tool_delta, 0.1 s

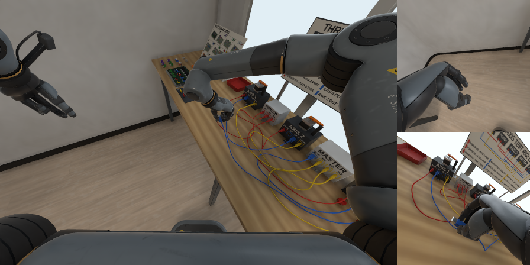R 99 423 421, 4 100 5, 97 -5 22, 10, tips 17 32 124, 25 59 124, 6 58 125, -13 42 57. L -397 275 299, 25 97 -1, 88 -23 -42, 19, tips 17 -29 123, 25 -65 124, 6 -65 124, -13 -40 67. Base. Camera 556, 0 78 62, 100 0 0

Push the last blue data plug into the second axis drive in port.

R479534492498497529490t503528489i499487495m500487493r500500500 L500500500500500500499t500500500i500500500m500499501r500500499 B500500500
